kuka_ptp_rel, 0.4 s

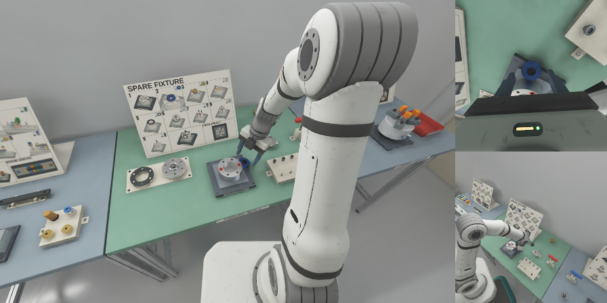R joints -2 20 122 21 43 24, 471 72 907, -8 24 -97, -62 -77 -14, 68. Torso joints 462. Camera 1 150 1489, 65 0 -76, 0 -100 0

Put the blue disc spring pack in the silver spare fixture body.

PTP_REL {A1 -0.54, A2 2.26, A3 1.06, A4 1.91, A5 -3.15, A6 -1.75}
